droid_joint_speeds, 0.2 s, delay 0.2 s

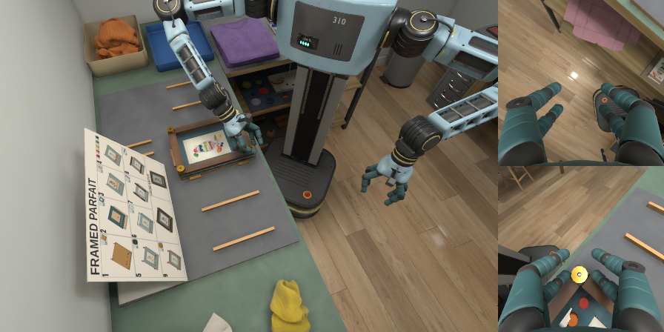R joints 84 64 -116 120 -75 30 -139, 382 -104 863, 6 66 -75, 100 -9 0, 30, tips 18 -23 131, 19 23 131, -19 24 131, -19 -24 131. L joints 69 86 -84 129 -109 68 -53, 403 313 904, 24 -4 -97, -17 -99 0, 55, tips 19 35 131, 19 -35 131, -19 -35 131, -19 35 131. Torso joints 705. Base. Camera 908 134 1636, -49 -24 -84, -43 90 -1

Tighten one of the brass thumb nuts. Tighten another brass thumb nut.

[0.00, 0.00, 0.00, 0.00, 0.00, 0.00, 0.00, 0.70, 0.000, 0.000, 0.000, 0.000, 0.000, 0.000, 0.000, 0.000, 0.000, 0.000, 0.000, 0.000, 0.00, 0.00, 0.00, 0.00, 0.00, 0.00, 0.00, 0.27, 0.000, 0.089, 0.010, 0.000, -0.081, 0.010, 0.000, -0.089, 0.010, 0.000, 0.088, 0.010, 0.000, 0.000, 0.000, 0.00]
